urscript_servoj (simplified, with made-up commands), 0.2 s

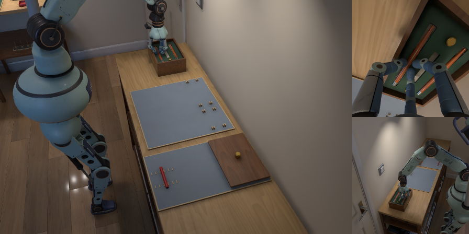R joints -19 44 98 -2 36 21, 489 175 79, -2 0 -100, 100 -1 -2, 12, tips 0 -16 146, 11 7 145, -11 7 144. Torso joints 319. Base. Camera 178 -1275 952, 19 71 -67, 96 -28 -3
servoj([-0.3345, 0.7598, 1.7036, -0.0274, 0.6255, 0.3700])
rq_move(233)
set_thumb([0.000, -0.016, 0.146])
set_index([0.011, 0.007, 0.145])
set_middle([-0.011, 0.007, 0.144])
set_torso([0.319])
set_base([0.000, 0.000, 0.0000])

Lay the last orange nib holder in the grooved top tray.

rq_move(207)
set_thumb([0.000, -0.021, 0.147])
set_index([0.019, 0.010, 0.147])
set_middle([-0.019, 0.010, 0.147])
